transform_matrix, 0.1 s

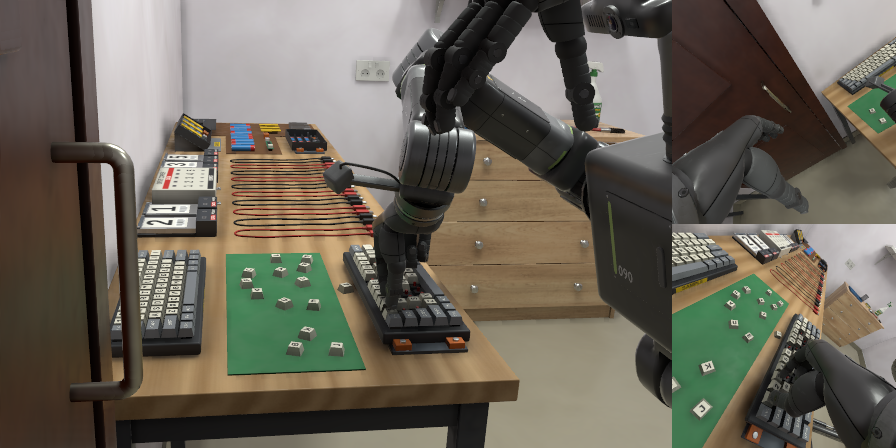R 464 -14 50, 0 0 -100, -1 -100 0, 11, tips 16 28 125, 15 64 125, 7 44 70, -10 41 62, -22 40 56. L 462 299 320, 0 0 -100, -100 0 0, 96, tips 15 12 123, 21 -106 124, 4 -106 125, -13 -107 122, -28 -104 102. Base. Camera 678 793 387, -17 -94 -29, -99 16 4
right matrix: 1.000 -0.008 -0.002 0.464 -0.008 -1.000 -0.001 -0.014 -0.002 0.001 -1.000 0.050; gripper: 0.011; thumb: 0.016 0.028 0.125; index: 0.015 0.064 0.125; middle: 0.007 0.044 0.070; ring: -0.010 0.041 0.062; little: -0.022 0.040 0.056
left matrix: 0.000 -1.000 -0.003 0.462 -1.000 0.000 -0.001 0.299 0.001 0.003 -1.000 0.320; gripper: 0.096; thumb: 0.015 0.012 0.123; index: 0.021 -0.106 0.124; middle: 0.004 -0.106 0.125; ring: -0.013 -0.107 0.122; little: -0.028 -0.104 0.102
base: 0.000 0.000 0.000

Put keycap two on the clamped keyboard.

right matrix: 1.000 -0.007 -0.003 0.464 -0.007 -1.000 -0.001 -0.013 -0.003 0.001 -1.000 0.050; gripper: 0.017; thumb: 0.015 0.023 0.124; index: 0.014 0.069 0.124; middle: 0.007 0.043 0.072; ring: -0.010 0.041 0.064; little: -0.021 0.039 0.059
left matrix: 0.000 -1.000 -0.002 0.462 -1.000 0.000 0.000 0.300 0.000 0.002 -1.000 0.320
